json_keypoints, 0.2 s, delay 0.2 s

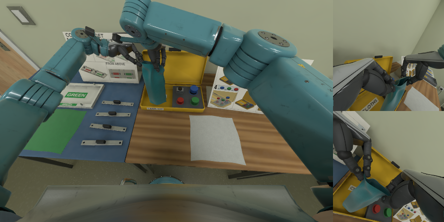R 567 31 272, -3 -6 -100, 93 -37 0, 0, tips 15 35 124, 21 49 125, 4 52 125. L 593 112 280, -50 -74 -45, -83 56 0, 0, tips 13 -36 125, 21 -47 124, 5 -48 124. Base. Head 0 55. Camera 139 0 555, 57 0 -82, 0 -100 0
{"right": {"points": [570.3, 39.0, 391.6, 557.4, 35.0, 271.9, 576.4, 27.6, 271.8], "thumb": [15.5, 35.3, 123.8], "index": [21.4, 49.3, 124.8], "middle": [4.5, 52.2, 124.6]}, "left": {"points": [653.2, 200.1, 334.8, 584.8, 117.4, 280.2, 601.4, 106.1, 280.2], "thumb": [13.1, -35.9, 125.2], "index": [21.2, -46.8, 124.4], "middle": [4.5, -48.3, 124.3]}, "base": [0.0, 0.0, 0.000], "head": [-0.001, 0.960]}

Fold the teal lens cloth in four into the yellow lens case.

{"right": {"points": [581.6, 36.3, 357.8, 570.0, 33.7, 238.0, 589.1, 26.8, 238.0], "thumb": [15.5, 42.1, 121.9], "index": [20.7, 44.5, 122.8], "middle": [4.6, 51.2, 124.3]}, "left": {"points": [657.4, 199.4, 305.7, 596.4, 115.4, 244.7, 613.6, 105.2, 244.8], "thumb": [15.5, -42.6, 123.6], "index": [20.7, -43.7, 123.1], "middle": [4.5, -48.2, 124.3]}, "base": [0.0, 0.1, 0.000], "head": [0.000, 0.960]}
